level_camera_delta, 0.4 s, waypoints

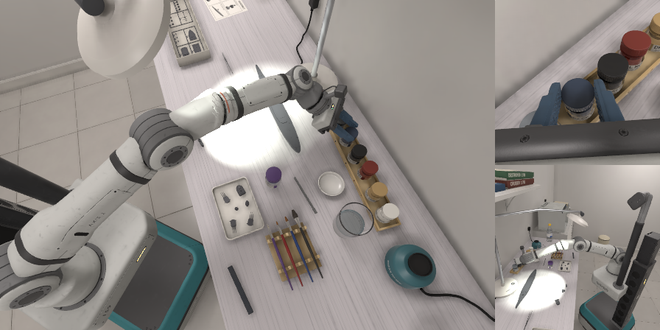R 264 653 403, 75 58 -32, -39 1 -92, 39. Camera 718, -5 91 42, 100 6 0

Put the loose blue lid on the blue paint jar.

R500502502502500501515
